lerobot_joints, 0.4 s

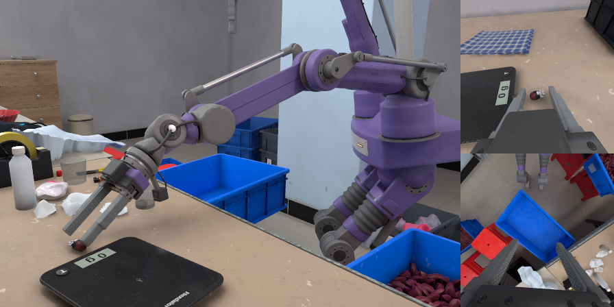R joints -30 20 66 -4 82 31, 442 80 387, 0 0 -100, 0 100 0, 80. L joints 36 78 101 -21 32 32, 655 771 30, 49 65 -58, 80 -60 0, 48. Torso joints 266. Camera 355 1376 333, 7 -96 -25, -100 -7 0
{"right_j1.pos": -30.3, "right_j2.pos": 20.0, "right_j3.pos": 66.4, "right_j4.pos": -4.5, "right_j5.pos": 82.4, "right_j6.pos": 30.6, "right_grip.pos": 100, "left_j1.pos": 36.1, "left_j2.pos": 77.5, "left_j3.pos": 101.2, "left_j4.pos": -21.0, "left_j5.pos": 32.2, "left_j6.pos": 32.3, "left_grip.pos": 60, "t1.pos": 266.2}

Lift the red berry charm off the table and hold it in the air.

{"right_j1.pos": -30.3, "right_j2.pos": 19.9, "right_j3.pos": 66.4, "right_j4.pos": -4.5, "right_j5.pos": 82.4, "right_j6.pos": 30.6, "right_grip.pos": 100, "left_j1.pos": 36.1, "left_j2.pos": 79.7, "left_j3.pos": 101.4, "left_j4.pos": -21.0, "left_j5.pos": 32.2, "left_j6.pos": 32.3, "left_grip.pos": 60, "t1.pos": 266.2}
